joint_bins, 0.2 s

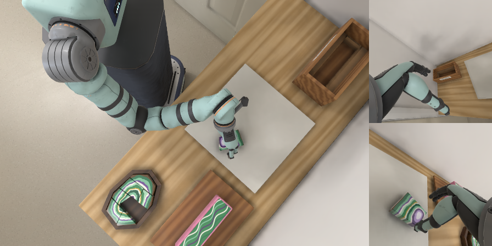R joints 24 18 -7 104 39 -142 119, 476 -320 81, -1 -1 -100, 47 -88 1, 68, tips 12 -1 105, 18 79 106, 3 80 105. L joints 132 45 -86 87 128 -100 101, 478 15 499, 0 0 -100, -100 0 0, 81, tips 13 10 103, 18 -89 104, 3 -90 105. Torso joints 325. Base. Camera 356 -422 1041, -4 14 -99, 98 21 -1

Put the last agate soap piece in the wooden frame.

132 133 118 117 128 142 126 217 128 128 128 128 128 128 128 128 128 129 128 128 128 129 127 128 255 128 128 128 128 128 128 128 128 128 127 128 128 128
